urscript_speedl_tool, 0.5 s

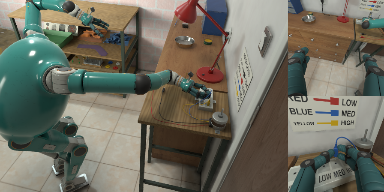R 352 726 899, 86 11 -50, -50 -6 -86, 6, tips 0 -12 145, 12 12 146, -12 10 147. L -230 579 1315, 83 55 -7, -7 -3 -100, 126, tips 0 75 145, 12 -74 147, -12 -74 147. Base. Camera 797, 2 64 77, 100 -3 0

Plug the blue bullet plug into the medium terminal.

speedl(in_tool([-0.015, -0.001, 0.000, 0.00, 0.03, 0.00]), a=5) # right
rq_move(255) # right
set_thumb([0.000, 0.000, 0.000]) # right
set_index([0.000, 0.000, 0.000]) # right
set_middle([0.000, 0.000, 0.000]) # right
speedl(in_tool([0.000, 0.000, 0.000, 0.00, 0.00, 0.00]), a=5) # left
rq_move(0) # left
set_thumb([0.000, 0.000, 0.000]) # left
set_index([0.000, 0.000, 0.000]) # left
set_middle([0.000, 0.000, 0.000]) # left
set_base([0.000, 0.000, 0.000])
